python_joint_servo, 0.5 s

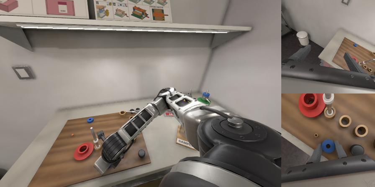R joints 70 47 -103 129 -142 73 81, 368 -132 886, 38 8 -92, 19 -98 0, 41. L joints 130 81 -117 139 -123 56 59, 450 247 1169, 82 -17 -54, -20 -98 1, 110. Torso joints 471. Base. Head -48 29. Camera 101 -67 1371, 59 -65 -48, -74 -67 0
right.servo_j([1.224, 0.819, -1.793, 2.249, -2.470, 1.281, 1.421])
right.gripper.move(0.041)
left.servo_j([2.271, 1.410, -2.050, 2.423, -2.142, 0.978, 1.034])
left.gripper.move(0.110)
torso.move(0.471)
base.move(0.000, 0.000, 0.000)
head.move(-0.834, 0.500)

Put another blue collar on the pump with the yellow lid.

right.servo_j([1.374, 0.959, -1.650, 2.382, -2.220, 1.400, 1.380])
right.gripper.move(0.031)
